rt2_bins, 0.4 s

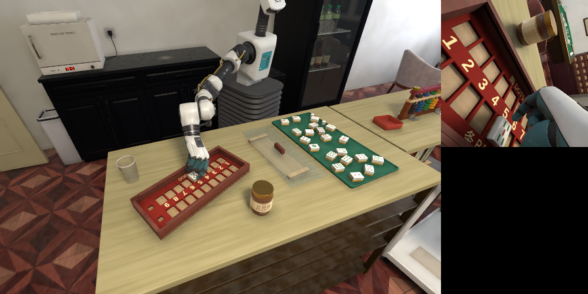R 462 -784 45, -3 -45 -89, 99 8 -8, 27, tips 16 19 124, 15 75 125, 6 45 63, -10 43 56, -22 41 51. Base. Camera 1004 -1081 611, -63 50 -60, 64 77 -3

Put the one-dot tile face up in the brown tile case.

0 141 164 154 138 129 145 181 128 127 128 128 129 128 128 127 134 128 127 134 128 127 131 128 128 128
